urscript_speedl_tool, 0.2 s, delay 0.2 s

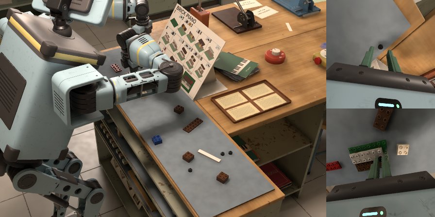R -129 1118 1604, 11 99 6, 50 0 -86, 8. L -105 1140 1925, 0 100 -1, 54 1 84, 35. Base. Camera 1993, 0 63 78, 100 0 0

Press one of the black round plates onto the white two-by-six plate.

speedl(in_tool([0.010, -0.001, 0.008, -0.02, -0.21, 0.00]), a=5) # right
rq_move(255) # right
speedl(in_tool([0.000, 0.000, 0.000, 0.00, 0.00, 0.00]), a=5) # left
rq_move(175) # left
set_base([0.000, 0.000, 0.00])
